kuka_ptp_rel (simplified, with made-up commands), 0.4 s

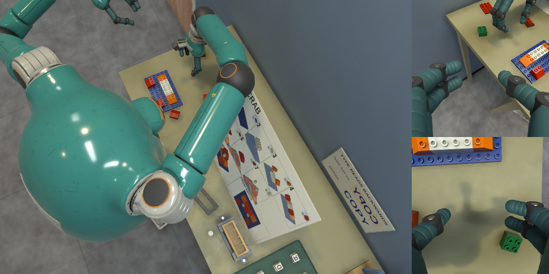R joints 112 11 -103 63 127 -65 -8, 428 135 71, -22 12 -97, 33 94 4, 67, tips 0 -47 145, 12 37 138, -12 38 139. L joints -5 60 32 118 103 -74 48, 377 365 170, 46 -62 -64, -81 -59 -1, 45, tips 0 31 146, 12 -31 146, -12 -30 147. Torso joints 466. Base. Camera 37 -369 1130, 22 23 -95, 73 -68 0

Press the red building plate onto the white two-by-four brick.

R: PTP_REL {A1 -0.19, A2 -0.92, A3 -5.37, A4 -11.23, A5 -3.01, A6 -2.87, A7 -0.61}
R: GRIP(51.2)
R: SET_thumb({thumb_x 0.0, thumb_y 6.2, thumb_z -0.2})
R: SET_index({index_x 0.0, index_y -3.3, index_z -1.1})
R: SET_middle({middle_x 0.0, middle_y -3.9, middle_z 0.1})
L: PTP_REL {A1 0.00, A2 0.02, A3 0.04, A4 0.07, A5 0.00, A6 0.01, A7 0.06}
